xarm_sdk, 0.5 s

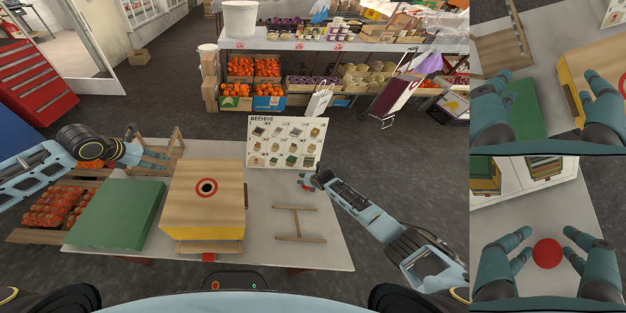R 557 -386 804, 47 -17 -87, -34 -94 0, 44, tips 19 -30 131, 19 30 131, -19 31 131, -19 -32 131. L 492 309 1077, 49 -18 -86, -34 -94 0, 104, tips 19 61 131, 19 -60 131, -19 -60 131, -19 60 131. Base. Head 0 50. Camera 131 0 1521, 64 0 -77, 0 -100 0
right.set_servo_cartesian([557.1, -385.7, 803.8, 179.8, -29.9, -19.7])
right.set_gripper_position(333)
right.move_thumb(18.8, -30.1, 131.0)
right.move_index(18.6, 29.9, 130.8)
right.move_middle(-18.6, 31.2, 131.5)
right.move_ring(-18.6, -31.8, 131.2)
left.set_servo_cartesian([492.4, 309.0, 1076.6, 180.0, -31.1, -19.9])
left.set_gripper_position(791)
left.move_thumb(18.8, 60.5, 131.0)
left.move_index(18.6, -59.6, 131.1)
left.move_middle(-18.6, -59.6, 131.1)
left.move_ring(-18.6, 60.3, 131.1)
base.move(0.0, 0.0, 0.0)
head.move(0.0, 50.0)

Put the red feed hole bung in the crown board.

right.set_servo_cartesian([531.4, -335.5, 913.8, 179.7, -30.1, -13.2])
right.set_gripper_position(332)
right.move_thumb(18.8, -30.0, 131.1)
right.move_index(18.6, 30.8, 130.8)
right.move_middle(-18.6, 27.8, 130.7)
right.move_ring(-18.6, -28.6, 130.2)
left.set_servo_cartesian([491.8, 308.8, 1076.9, 180.0, -31.1, -20.0])
left.set_gripper_position(786)
left.move_thumb(18.7, 60.6, 131.1)
left.move_index(18.6, -58.9, 131.5)
left.move_middle(-18.6, -59.2, 131.9)
base.move(0.0, 0.1, 0.0)
